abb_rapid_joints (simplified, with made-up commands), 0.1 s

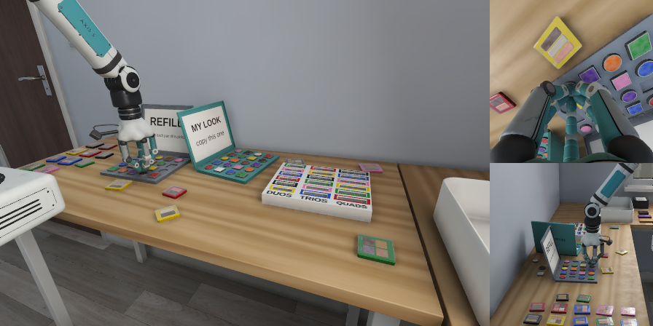R joints 5 13 130 0 36 -2, 449 -32 39, 0 0 -100, 100 -4 0, 8, tips 0 -12 146, 11 -4 146, 7 9 146, -7 10 146, -11 -4 146. Torso joints 531. Base. Camera -115 -586 333, 86 33 -38, 34 -94 -4
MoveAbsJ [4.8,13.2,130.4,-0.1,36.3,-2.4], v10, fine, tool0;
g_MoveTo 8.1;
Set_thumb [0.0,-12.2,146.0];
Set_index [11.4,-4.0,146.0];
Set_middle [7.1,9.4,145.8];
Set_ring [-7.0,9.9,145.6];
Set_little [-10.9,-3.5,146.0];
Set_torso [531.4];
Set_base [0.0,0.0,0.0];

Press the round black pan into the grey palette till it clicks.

MoveAbsJ [4.9,13.9,130.5,-0.1,35.6,-2.4], v30, fine, tool0;
g_MoveTo 7.3;
Set_thumb [0.0,-12.2,147.0];
Set_index [11.4,-4.0,147.0];
Set_middle [7.1,9.4,146.8];
Set_ring [-8.0,10.9,146.6];
Set_little [-11.9,-3.5,147.0];
